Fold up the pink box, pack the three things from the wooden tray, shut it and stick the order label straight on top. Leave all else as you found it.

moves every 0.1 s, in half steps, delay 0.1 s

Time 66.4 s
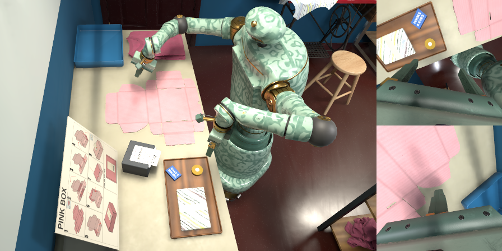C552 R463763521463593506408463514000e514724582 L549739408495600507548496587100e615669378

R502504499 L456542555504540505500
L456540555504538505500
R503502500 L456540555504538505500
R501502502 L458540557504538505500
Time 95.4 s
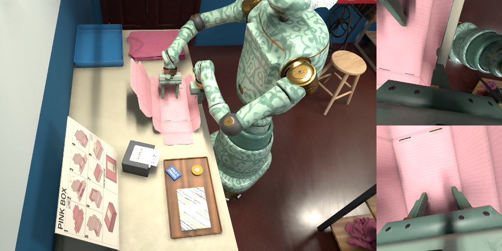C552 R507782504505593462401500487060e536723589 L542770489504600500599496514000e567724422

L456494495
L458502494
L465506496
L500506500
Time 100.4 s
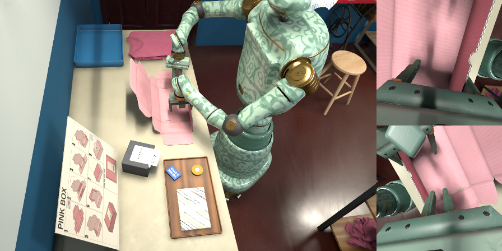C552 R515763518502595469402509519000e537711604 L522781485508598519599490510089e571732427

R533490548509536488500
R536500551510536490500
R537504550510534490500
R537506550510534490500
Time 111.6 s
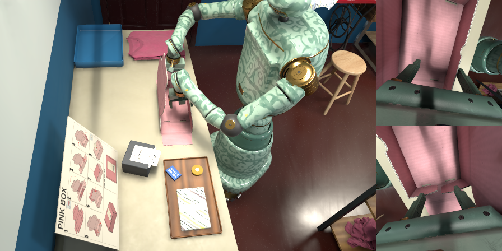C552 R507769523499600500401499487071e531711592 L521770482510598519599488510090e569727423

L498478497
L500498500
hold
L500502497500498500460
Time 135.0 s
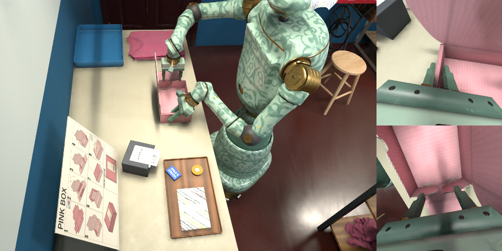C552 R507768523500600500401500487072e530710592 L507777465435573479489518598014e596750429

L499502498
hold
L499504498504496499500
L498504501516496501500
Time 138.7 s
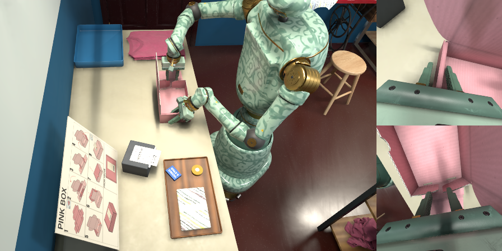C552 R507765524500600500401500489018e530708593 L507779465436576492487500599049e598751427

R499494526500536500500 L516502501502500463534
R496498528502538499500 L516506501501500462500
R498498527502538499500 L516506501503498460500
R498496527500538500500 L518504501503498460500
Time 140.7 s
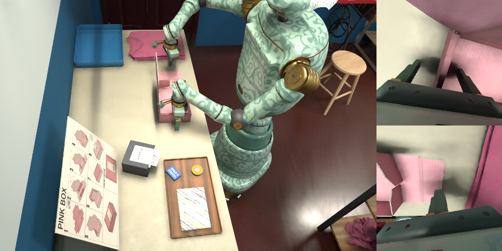C552 R503771555500600505466496594000e540702613 L515782466498600496488504599090e583746447

R497552532504532502500
R498564524504526502500
R500546513
R501516504500504500500
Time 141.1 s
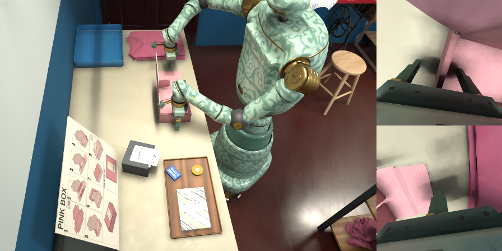C552 R503782561501600508486492599000e542706614 L515782466498600496488504599090e583746447

R500500500
hold
L502502499
L502506499
L500512500
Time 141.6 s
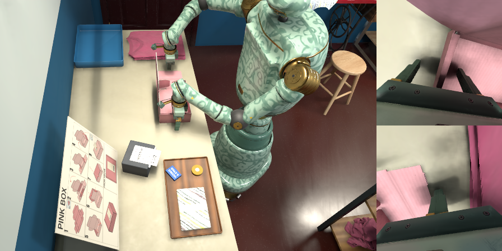C552 R503783562501600508487493599000e542706614 L515782466498600496488504599090e583746447

L500516500
L502518499
L502520499
hold
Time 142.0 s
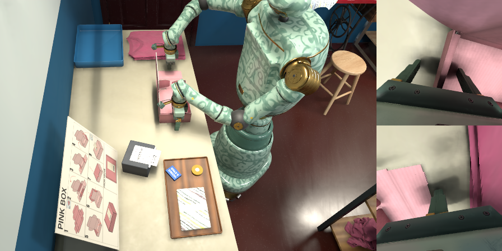C552 R503783561501600508487493599000e542706614 L515783466498600497488502599089e583746446

hold
L502520499
R498502497500502503500
R498504494498502504500
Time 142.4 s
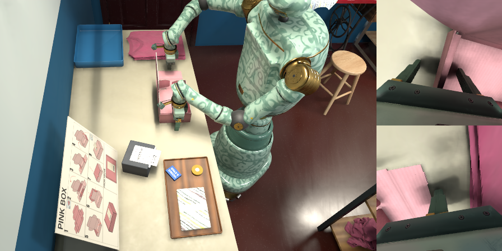C552 R503783561501600508487493599000e542706614 L515783466498600499488501599089e583746446

R499508496
R499510498
R498510501
R498502501
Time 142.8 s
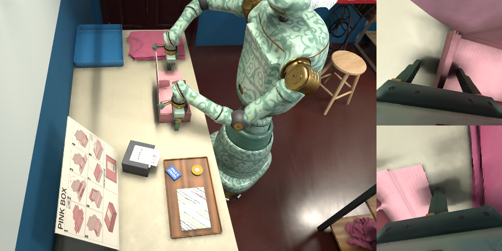C552 R503783561499600507488493599000e542706614 L515783466498600499488501599089e583746446

hold
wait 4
R499502498
R498502494
R500502490
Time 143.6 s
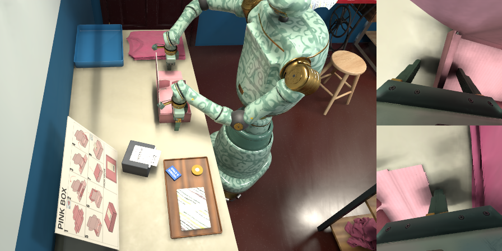C552 R503783561499600507488493599000e542706614 L515783466498600499488501599089e583746446

R500502487
R500500487
R498500487
R499500488
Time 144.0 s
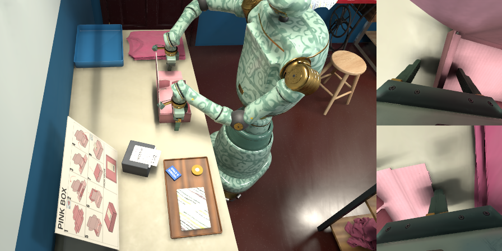C552 R504783558499600507488493599000e541707612 L515783466498600499488501599089e583746446

R497502500500500500500
hold
hold
hold
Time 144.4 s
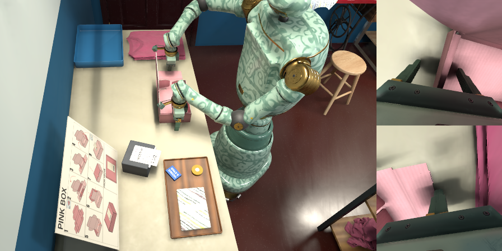C552 R504783558499600507488493599000e541707612 L515783466498600499488501599089e583746446

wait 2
R496500495
R496500491497500502500
R496490488490500507500
R498478487481500512500 L502520499
R500474487474500515500
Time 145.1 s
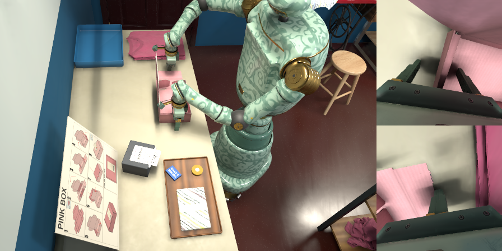C552 R503783558497600506488494599000e542707613 L515783467498600498488501599088e583746446

R502478486469500516500
R502480486467502512500
R501480484465502506500
R502482483463500500500
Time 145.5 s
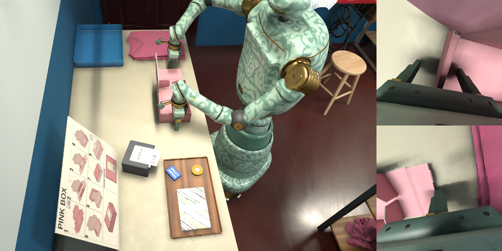C552 R503777557485598484488515598000e551703623 L515783466498600498488501599089e583746446

R502482483460500497500
R502484483458500497500
R502486483458500497500
R504488482459500496500
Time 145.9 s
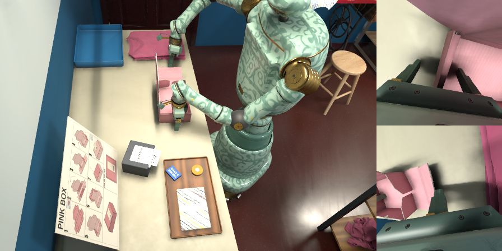C552 R503774555486591461489537592000e556700628 L515783466498600499488501599089e583746446

R502488483458500494500
R501490482458500494500
R500496477461500494500
R500510470470500497500
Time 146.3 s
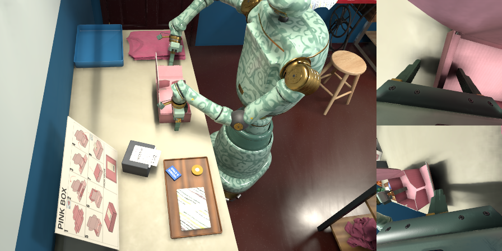C552 R504771552488577437490562578000e560700630 L515783466498600499488501599089e583746446

R501526464480500497500
R504542465500500500500
R502544469517500502500
R502514469512500503500
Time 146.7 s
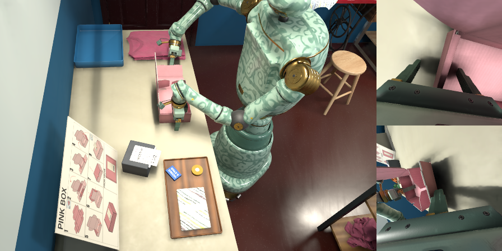C552 R505776546489568427492572569000e559706628 L515783466498600499488501599089e583746446

R502480466497500500500
R504466459486500498500
R506466451482500496500
R506472445485500496500
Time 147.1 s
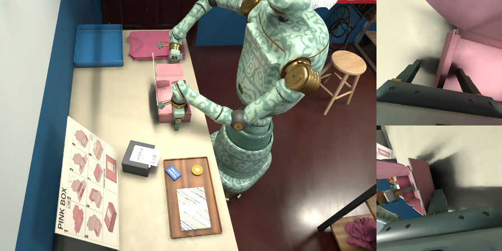C552 R506774538489567427491573568000e557707626 L515783466498600498488501599089e583746446

R504482452492498499500
R500506493496498501500
R494524535497500500500
R490510560
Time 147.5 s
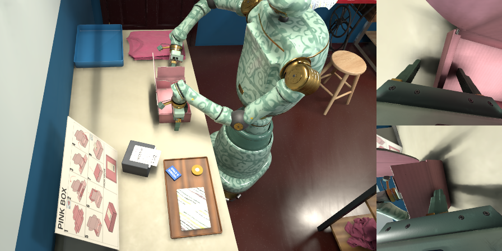C552 R506772532490563423492577564000e557709625 L515783466498600499488501599089e583746446

R492484559
R493480538
hold
R497500502
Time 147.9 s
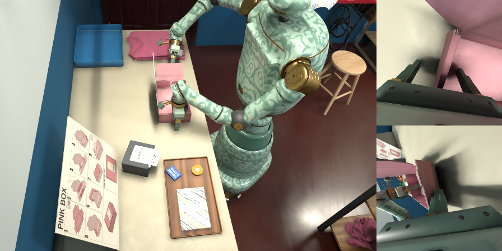C552 R505770542490563423492577563000e560706628 L515783466498600499488501599089e583746446

hold
R498500497500500500540
R499494478500500500540e488496494
R500488457500500500540
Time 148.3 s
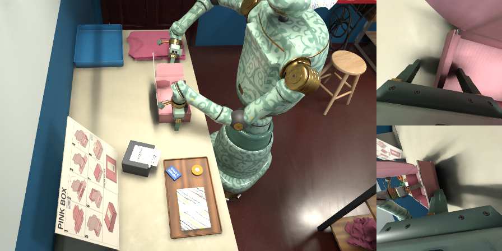C552 R505770542490563423492577563000e560706628 L515783466498600499488501599089e583746446

R501490444500500500520
R504496442
R505500444502500499500
R507504442506500501500
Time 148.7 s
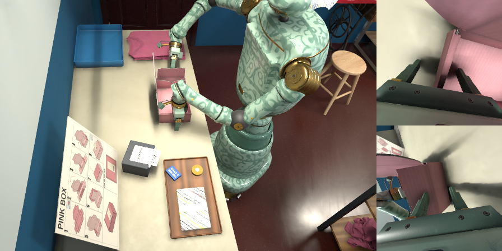C552 R506768531490562423492577563050e554708624 L515783466498600499488501599089e583746446

R504506449515504506500
R502504456521508512500
R495504466526512515500
R487506480529514518500
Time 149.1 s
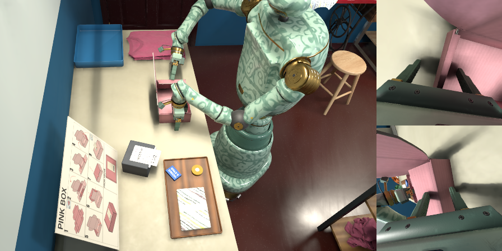C552 R507768521484570430490569571050e549708619 L515783466498600498488501599089e583746446

R482508493530514523500
R480508497530514523500
R482508499530512523500 L502518499
R480508500530512523500 L502514499
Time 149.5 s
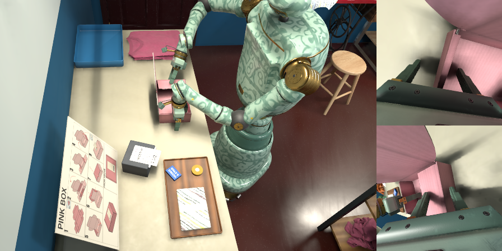C552 R504769519467578448488552585051e545712614 L515783466498600499488501599089e583746446

R483508500530510523500 L502510499
R483508500531510522500 L502506499
R484510502533508520500
R487512502533506520500e478518454
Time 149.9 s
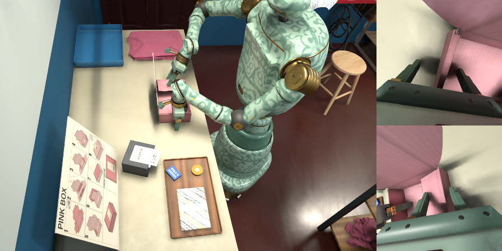C552 R502770519453581465487533593050e543715608 L515783466498600498488502599090e583746446

R489514506533502520500
R492518509535502516500
R491522512536502515500
R491522512536502515500
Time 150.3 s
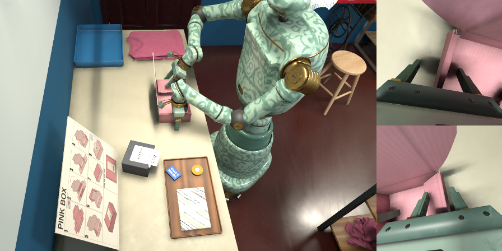C552 R499773520440579487487506599051e538720597 L515783466498600497488503599090e583746446

R493522510536500515500
R494520509534500515500
R496514508522500509500
hold
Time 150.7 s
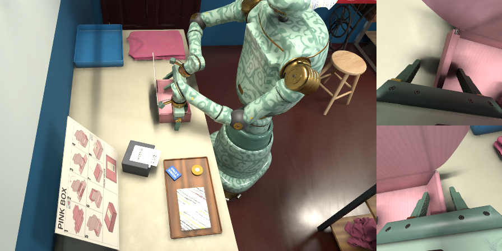C552 R498776521431573505488481597050e538725590 L515783466498600497488503599090e583746446

hold
hold
R500502503502500499460
R500502503502500499460
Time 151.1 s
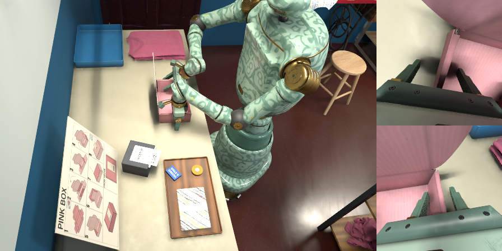C552 R498776522431572506488480597051e538725590 L515783466498600497488503599090e583746447

R499502506500500500460
R498502507
R498504501504502499500
R497504502
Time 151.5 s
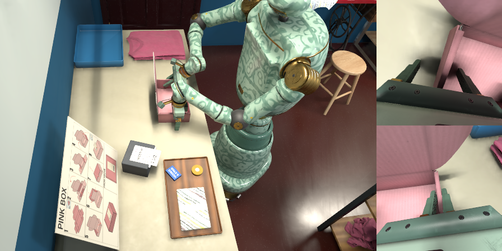C552 R498776522431573504487483598014e538724592 L515783466498600497488503599090e583746446

R498504501496502498500e497494502
R497504500485502496500
R499504498479502496500
R499502498479502496500
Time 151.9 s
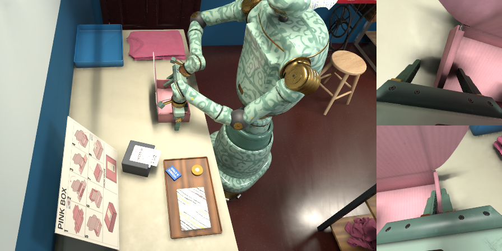C552 R498776522432573498487490599011e538723594 L515783466498600497488503599089e583746446

hold
R502502499496500498500
hold
hold
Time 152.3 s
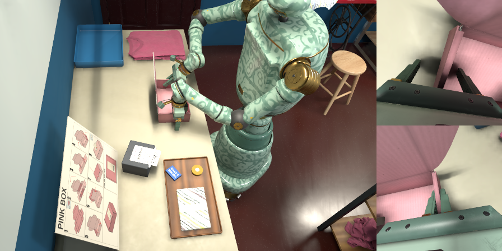C552 R498776522433574492488500599009e540722597 L515783467498600497488503599090e583746446

R500504497
R500508497
R500514497
R502520499
R500526500
R500528500
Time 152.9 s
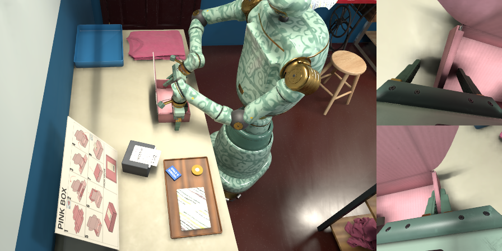C552 R498776522433574492488500599009e540722597 L516783467498600497488503599090e583746446

R500530500
hold
hold
R500530497
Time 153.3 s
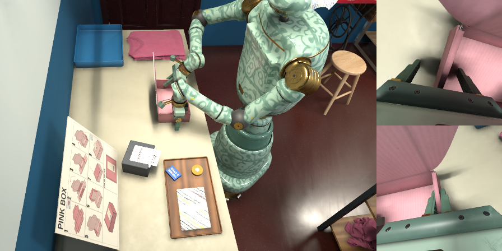C552 R498776522433573492488500599009e540722597 L516783467498600497487503599090e583746446

hold
hold
hold
R502530499
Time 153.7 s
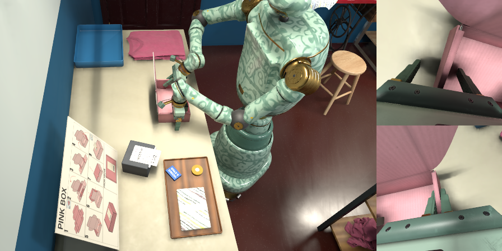C552 R498776522433573492488500599009e540723597 L516783467498600497487503599090e583746446

hold
hold
hold
hold
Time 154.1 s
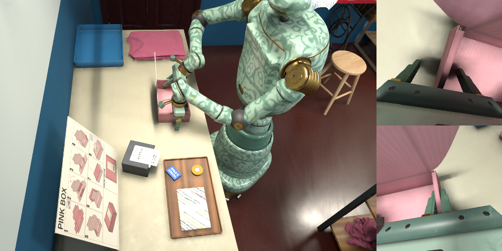C552 R498776522433573492488500599009e540723597 L516783467498600497487503599090e583746446

hold
R497502500500500500500
hold
hold
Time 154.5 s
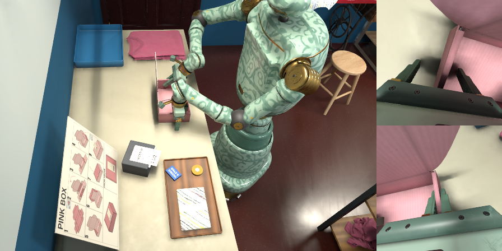C552 R498776522433573492488500599009e540723597 L515783467498600497488503599090e583746446

hold
hold
R500500500
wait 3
R500500500500500500527
hold
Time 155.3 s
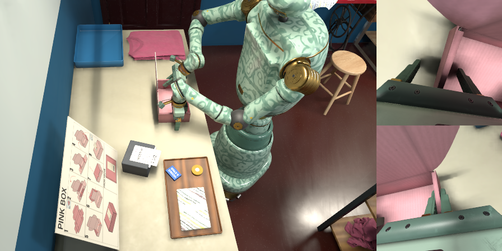C552 R498776522433573492488500599009e540723597 L515783467498600497488503599090e583746447

hold
hold
R500496500500500497500 L502500499
R507476502502498486500 L498462504499498498500
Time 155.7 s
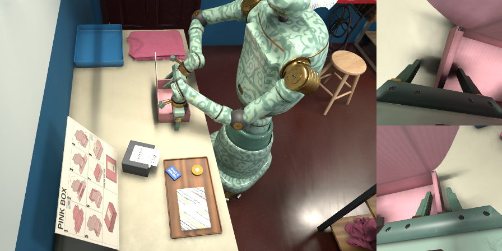C552 R498776522433573492488500599036e540723597 L515783466498600497488503599090e583746447

R515456506502498476500 L496422511e478484547
R517452510502500476500 L492414513500500500500e460470480
R514462509503500480500 L499438506499502498500e454460415
R510468507504500485500 L504456495e459456406
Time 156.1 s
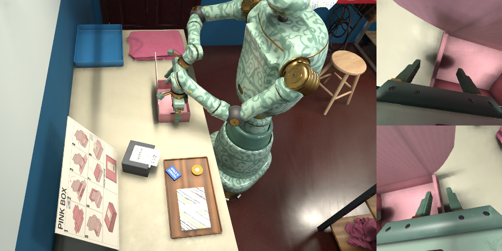C552 R501768524445583493487501599036e537717599 L514768469499600496488503599090e577741443

R509468508502500486500 L505458496502500496500e465454426
R511470514502500486500 L507458492e470454433
R517474530503500478500 L519466458e489456406
R526480548504500469500 L533478420502502499500e512458379
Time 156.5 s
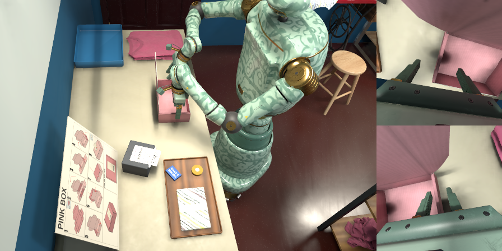C552 R503762527455589494488501599036e536711602 L516760465500600496487504599090e571732427

R533488560506500465500 L542486399e532460373
R535494566505500464500 L541494394500504497500e542462383
R534498569505500464500 L532502396499514498500e546466401
R534498569505500464500 L517508400497526500500e545478426
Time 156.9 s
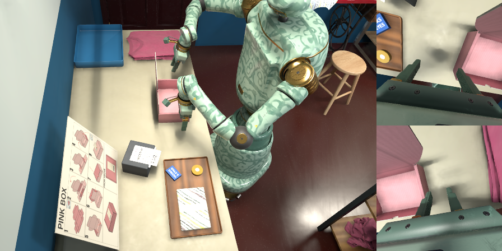C552 R510760540479598497488500599036e540704612 L523759443500600497491503600090e579724403

R533496568505500464500 L505510414494534499500
R532496563505500466500 L496512425493536500500
R521498542503500478500 L491512434493538500500
R509500518 L490514437494538502500
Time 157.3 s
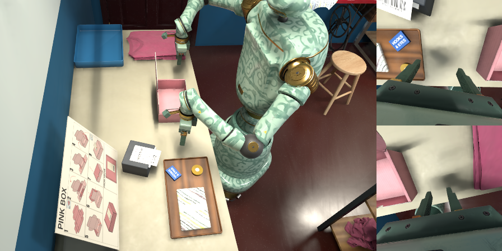C552 R515759551499600499488501599036e543700618 L523761429499600494513506599090e584724398

L489512436494538502500e521522502
L490512437491538502500
L490512437491538502500
L490512437492538503500
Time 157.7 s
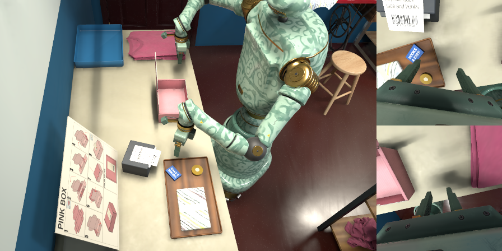C552 R516759552501600500488500599036e544699619 L521764414496599491543510590090e590728397

L489512436494540502500
L490512437493540500500
L490512437491538502500
L491512442492536503500
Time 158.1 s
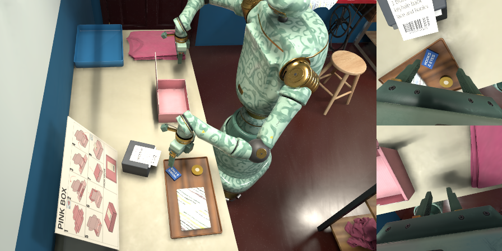C552 R516759552501600500488500599036e544699619 L518767401492599489566513574090e592729396

L494508462496524501500
hold
L500498500498502501500
hold
